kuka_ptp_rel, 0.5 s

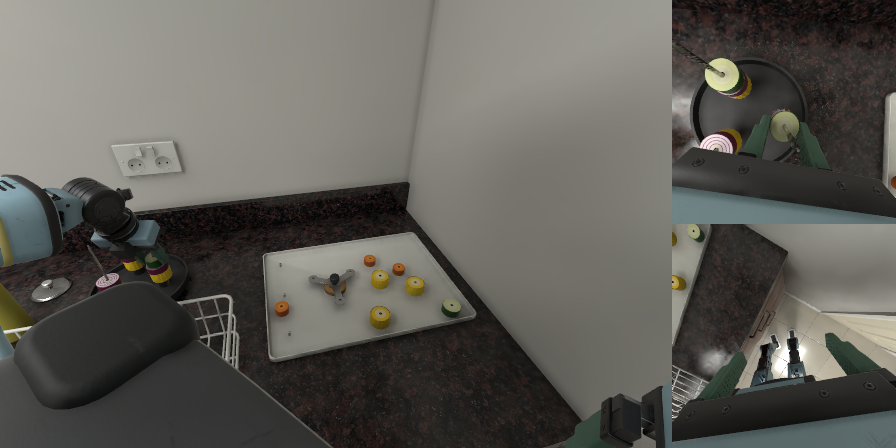R joints 170 19 -132 136 135 -48 76, 261 -111 277, 18 0 -98, 0 -100 0, 110. L joints 90 109 -96 99 80 -59 -150, 270 704 99, 30 21 -93, 60 -80 1, 37. Torso joints 522. Base. Head 35 34. Camera 77 51 554, 68 47 -56, 57 -82 0

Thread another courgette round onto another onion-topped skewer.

R: PTP_REL {A1 0.08, A2 0.03, A3 0.01, A4 0.07, A5 0.01, A6 0.00, A7 0.02}
L: PTP_REL {A1 -0.12, A2 -0.12, A3 0.00, A4 -0.09, A5 0.04, A6 -0.14, A7 -0.05}
L: GRIP(51.3)
